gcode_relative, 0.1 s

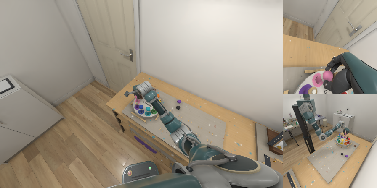R 578 -66 125, 2 1 -100, 98 18 2, 23, tips 14 26 124, 24 64 125, 6 64 125, -10 43 56, -22 41 51. Base. Camera 125 -17 715, 62 -12 -78, -19 -98 0

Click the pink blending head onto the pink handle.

G91 G1 X1.0 Y-0.4 Z1.5 A0.0 B0.0 C0.0 S7.7
M100 (thumb) 0.1 2.1 0.0
